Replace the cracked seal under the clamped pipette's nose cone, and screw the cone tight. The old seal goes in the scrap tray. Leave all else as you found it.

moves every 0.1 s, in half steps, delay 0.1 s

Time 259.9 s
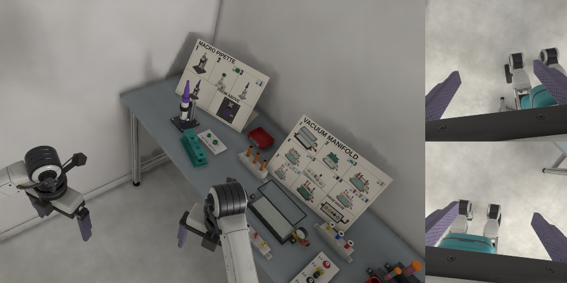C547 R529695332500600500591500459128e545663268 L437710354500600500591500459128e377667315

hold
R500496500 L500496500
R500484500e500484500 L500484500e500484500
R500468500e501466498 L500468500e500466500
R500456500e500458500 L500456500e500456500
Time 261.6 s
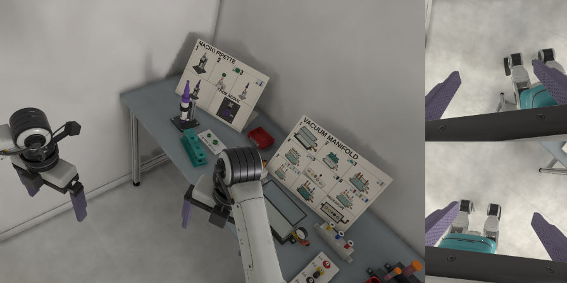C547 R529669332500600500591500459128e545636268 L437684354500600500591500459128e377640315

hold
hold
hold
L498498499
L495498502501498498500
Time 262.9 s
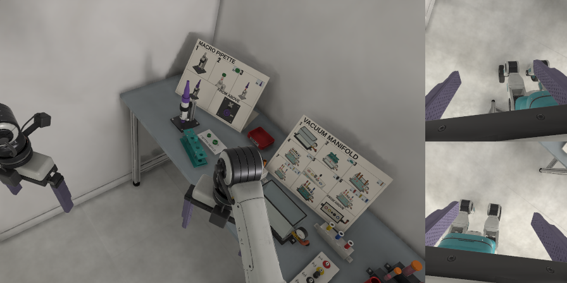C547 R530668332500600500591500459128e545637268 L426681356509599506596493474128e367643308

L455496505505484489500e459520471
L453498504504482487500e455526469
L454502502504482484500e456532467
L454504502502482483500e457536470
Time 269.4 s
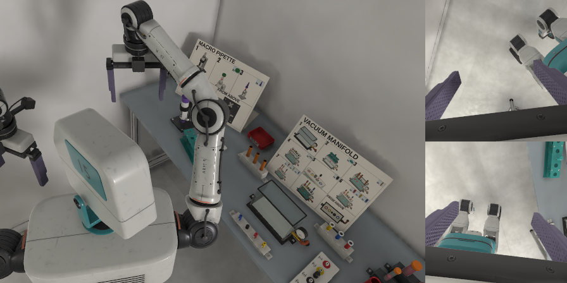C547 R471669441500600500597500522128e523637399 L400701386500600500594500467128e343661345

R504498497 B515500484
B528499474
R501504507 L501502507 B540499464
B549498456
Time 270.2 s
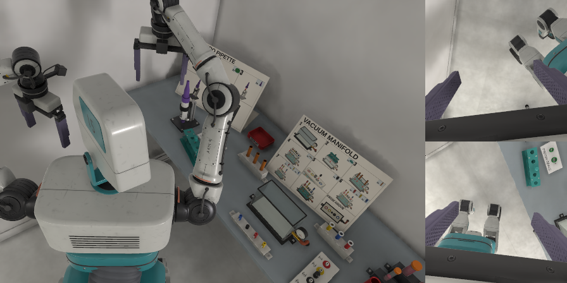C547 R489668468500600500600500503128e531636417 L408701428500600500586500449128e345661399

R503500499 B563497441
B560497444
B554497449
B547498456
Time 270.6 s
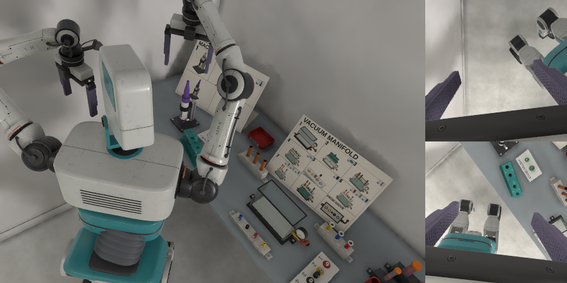C547 R509668490500600500599500485128e542636432 L423701465500600500576500435128e355661448

B538499464
B528499474
B516499485
R496498498 L497498496
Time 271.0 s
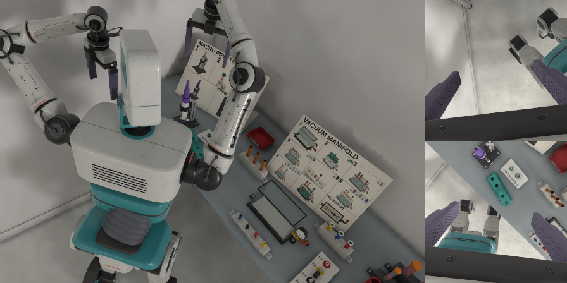C547 R525669502500600500597500474128e550636441 L436701487500600499568500427128e366661478

hold
hold
hold
R504502502
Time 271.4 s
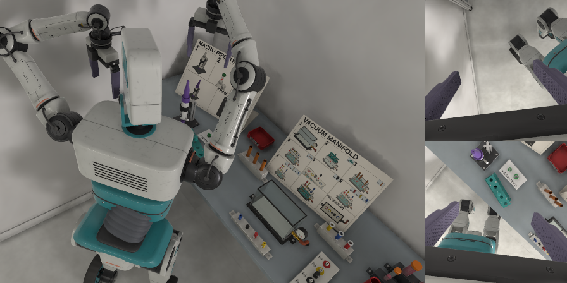C547 R525668502500600500596500473128e550636441 L436701488500600500567500426128e367661480

hold
hold
hold
R517520497500504500460 L528504516500496500460
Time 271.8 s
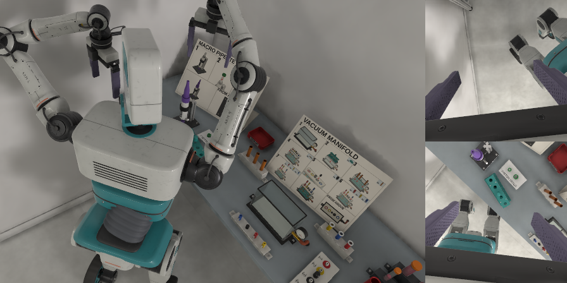C547 R525668503500600500596500473128e551636441 L436701488500600500567500426128e367661480

R534544495500506500460 L556510535500490500460
R550562494500508500460 L580514546499486502460
R555572492500510500500 L589514554500482500500e577470534
R556576490500512500500e563514469 L594516558501482498460e582474532
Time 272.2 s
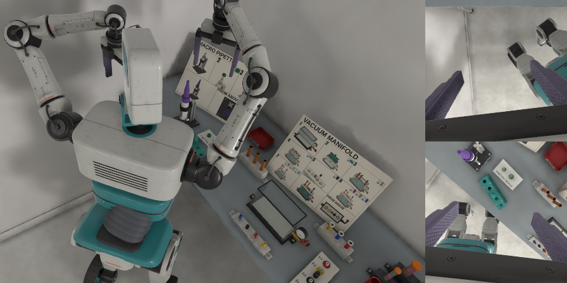C547 R533679501500600500595500469117e560638438 L450703496499600499573500432107e376658485

R558576491500512500460e557518470 L595516556503484499460e587482532
R558576491500512500460e555522474 L595516556503482499500e590488529
R560576492499510502469e561534481 L596516559501482498500e592494526
R558574491499510502500e564542487 L596516559501482498500e594498522
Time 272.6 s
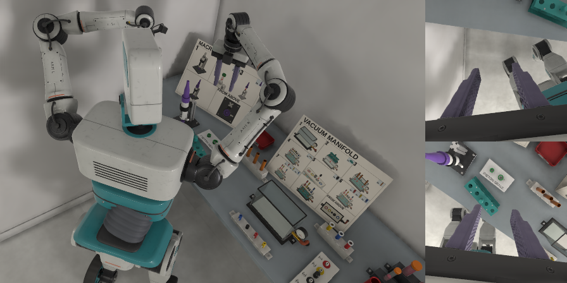C547 R546696499500600500592500460042e573642432 L470706508499600499582500442056e396653492

R558576491500512500500e559544485 L596518559503482499500
R559576489501512498500e558550487 L596516559504482497500
R556572490500510500500 L595516556501482498500
R546560494500510500500 L595516556501482498500
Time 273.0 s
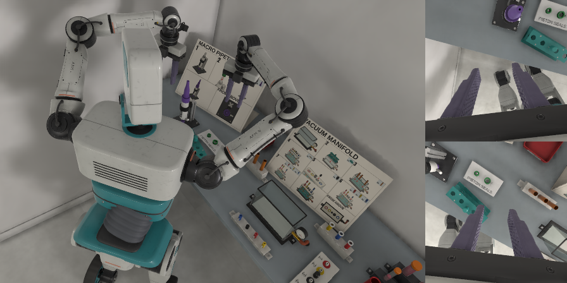C547 R559713497500600500588500453042e586652428 L491710521499600499589500454056e419654497

R534546495 L592516557503484499500
R518524496500504500500 L576512549503486499500
L560510537503488499500
L534504521
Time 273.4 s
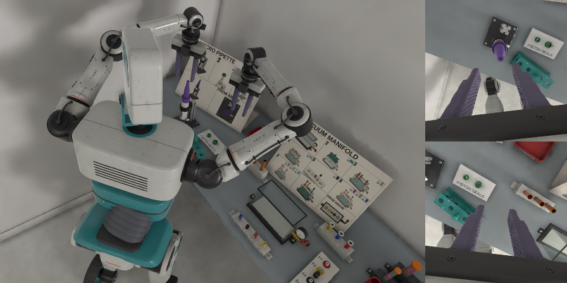C547 R565721496499600500586500448042e592658426 L509713532499600499594500465056e444662496

hold
hold
hold
L501522503501500498500
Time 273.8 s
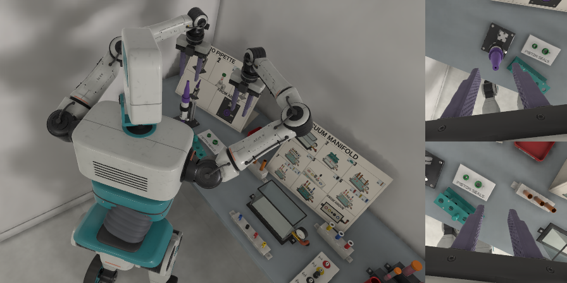C547 R565721496500600500586500448042e592658426 L512713534499600500594500466056e452665494

L499548502
L499566502
L499572502
L500574500
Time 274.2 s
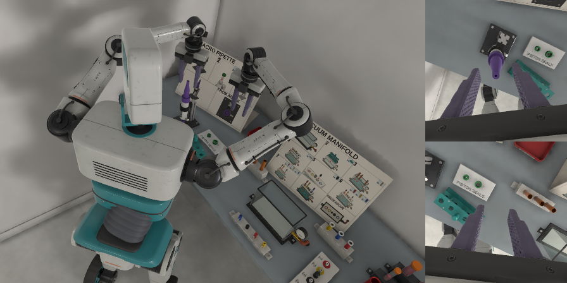C547 R565721496500600500586500448042e592658426 L512724534500600500594500466056e448667497

L500574500e486518515
L500564500
L500552500
L500544500
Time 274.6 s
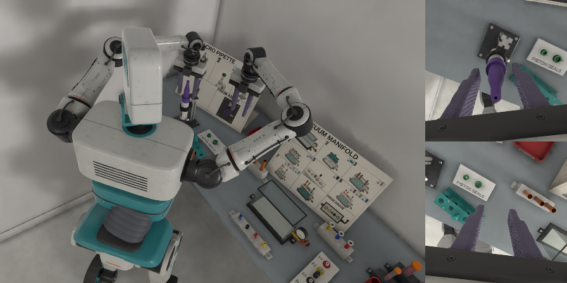C547 R565721496500600500586500448042e592658426 L512739534500600500594500466056e445671501

L500536500
L500520500
hold
hold
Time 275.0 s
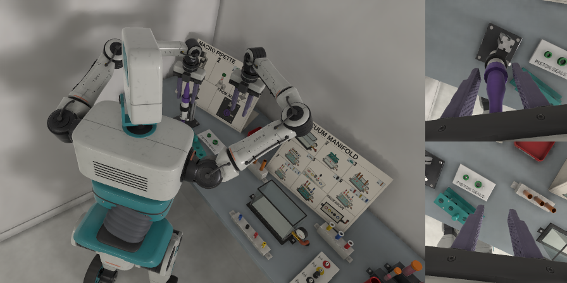C547 R565721496500600500586500448042e592658426 L512746534500600500594500466056e444674503

L500500500
L500500500500500500460
L500500500500500500460
L500500500500500500460
hold
L500500500500500500463
hold
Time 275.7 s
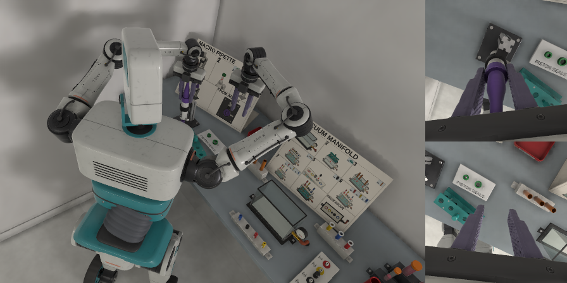C547 R565721496500600500586500448042e592658426 L512746534500600500594500466037e444674503

L500500500500492500500
L502500501500454500500
L502500501500414500500
L502498501500394500500
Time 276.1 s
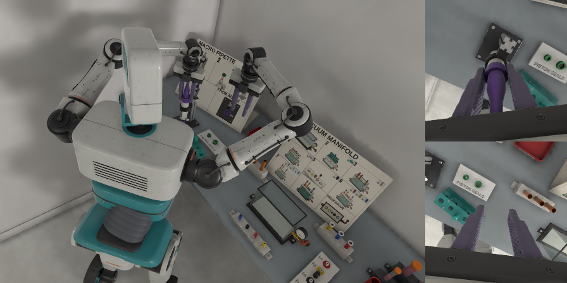C547 R565721496500600500586500448042e592658426 L512746534500600500598500480037e444674502

L502498501500390500500e505482489
L503498499500392500500
L503498499500392500500
L503498499501392498500
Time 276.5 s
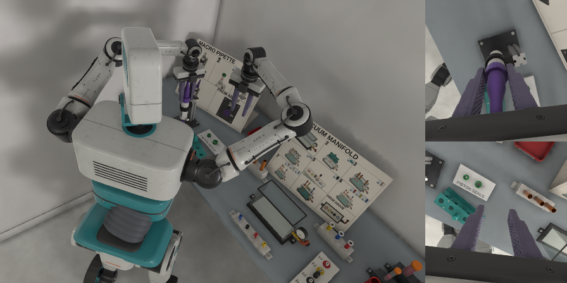C547 R565721496500600500586500448042e592657426 L512746534500600500582500557037e445671501

L504498500501392498500e508484488
L504498502500392500500
L504498502501392498500
L504496502501392498500
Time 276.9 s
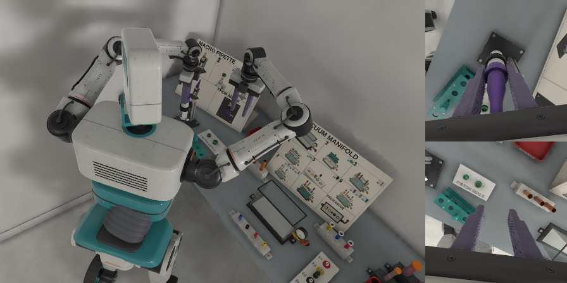C547 R565721496500600500586500448042e592658426 L511746534500600500515500599037e446668499

L504496502500392500500e504496496
L505496503501392498500e498504504
L504496504501392498500
L504496504501392498500e500500500
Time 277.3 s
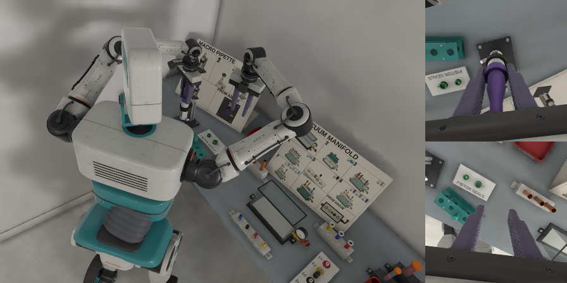C547 R565721496500600500586500448042e592658426 L511746534500600500438500578037e447668498

L503496504501392498500
L503496504501392498500e501500503
L503496504501392498500
L502494505501392498500e499500502
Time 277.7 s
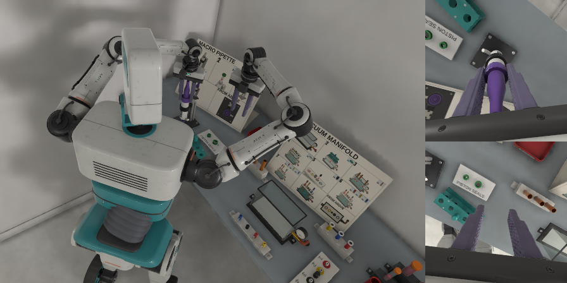C547 R565721496500600500586500448042e592658426 L512746534500600500400500508037e447667498

L502494505500392500500
L502494505500392500500e499504502
L500494504500392500500
L500494504500392500500e499500502
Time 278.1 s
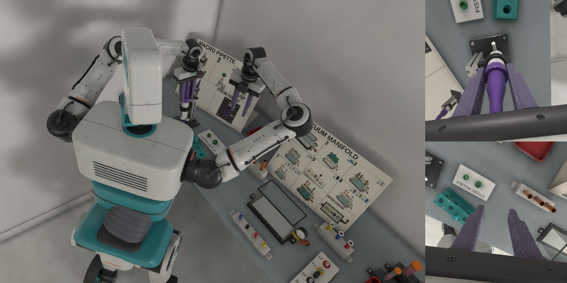C547 R565721496500600500586500448042e592658426 L512746534500600500426500433037e447668498

L500494504500400500500
L500494504500438500500
L499494502500478500500
hold
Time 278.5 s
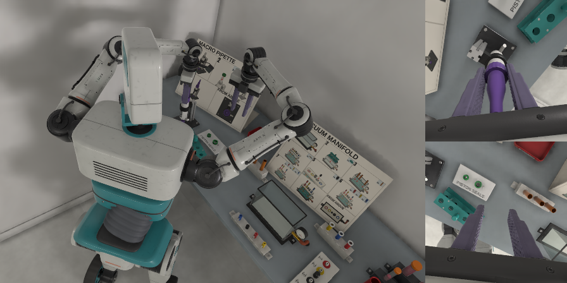C547 R565721496500600500586500448042e592657426 L512745534500600500483500401037e447667498

hold
L500500500
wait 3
L500500500500500500514
L500500500500500500509
hold
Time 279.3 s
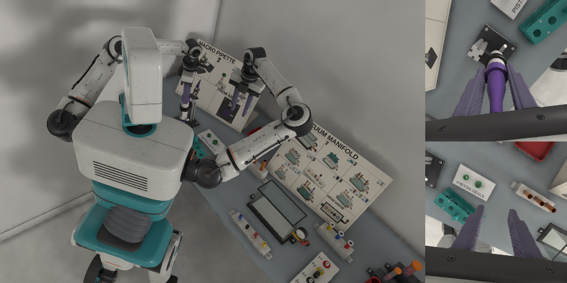C547 R565721496500600500586500448042e592657426 L512745534500600500485500401037e447667498

hold
L500500500500504500500
L500498500500538500500
L499496502500584500500
